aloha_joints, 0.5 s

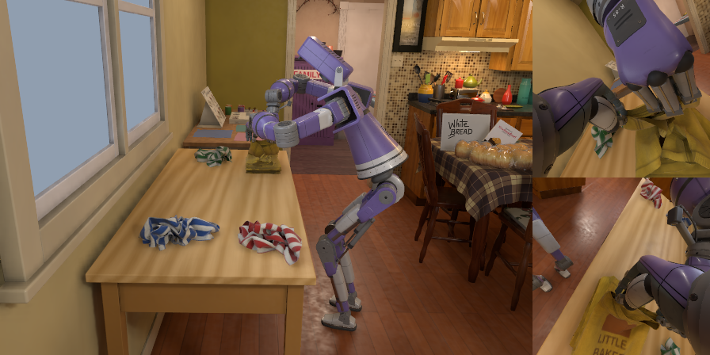R joints 132 17 -100 103 108 -63 -22, 404 62 960, 7 -29 -95, -24 92 -30, 0, tips 15 43 122, 20 56 125, 4 55 125, -12 51 122. L joints 90 64 -66 118 87 -32 -11, 503 101 960, 22 -35 -91, -50 76 -41, 0, tips 16 -45 122, 21 -58 125, 4 -56 124, -13 -53 122. Torso joints 392. Base. Camera -303 2122 1450, 32 -90 -30, -94 -35 2
[1.565, 1.124, -1.157, 2.067, 1.519, -0.558, -0.183, 0.00, 0.016, -0.045, 0.122, 0.021, -0.058, 0.125, 0.004, -0.056, 0.124, -0.013, -0.053, 0.122, 2.304, 0.296, -1.751, 1.805, 1.884, -1.092, -0.388, 0.00, 0.015, 0.043, 0.122, 0.020, 0.056, 0.125, 0.004, 0.055, 0.125, -0.012, 0.051, 0.122, 0.392, 0.000, 0.000, 0.000]

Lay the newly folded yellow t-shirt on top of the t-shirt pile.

[1.273, 1.245, -1.069, 2.036, 1.953, -0.340, -0.775, 0.00, 0.017, -0.053, 0.119, 0.020, -0.050, 0.122, 0.004, -0.054, 0.123, -0.013, -0.053, 0.122, 2.271, 0.096, -1.841, 1.730, 1.793, -1.055, -0.280, 0.00, 0.017, 0.054, 0.118, 0.020, 0.048, 0.122, 0.004, 0.052, 0.123, -0.012, 0.051, 0.122, 0.392, 0.000, 0.000, 0.000]
